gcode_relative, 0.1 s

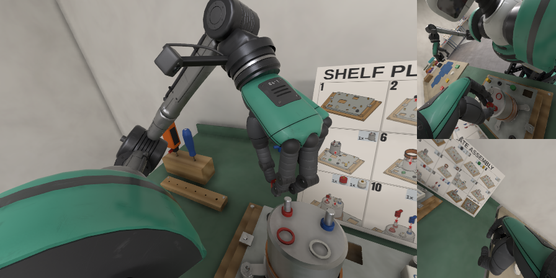R 428 -331 276, 0 0 -100, 94 34 0, 10, tips 18 29 107, 17 65 108, 6 44 74, -10 40 66, -22 39 59. L 300 194 255, 0 0 -100, 17 99 0, 7, tips 15 -34 125, 25 -56 126, 6 -56 125, -10 -43 56, -22 -42 51. Base. Head 57 24. Camera 147 78 441, 40 77 -50, 82 -54 -18

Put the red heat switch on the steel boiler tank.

T1 G91 G1 X0.0 Y0.0 Z0.0 A0.0 B0.0 C0.0 S10.5
T2 G91 G1 X-5.3 Y-8.3 Z-4.3 A0.0 B0.0 C-2.8 S0.0
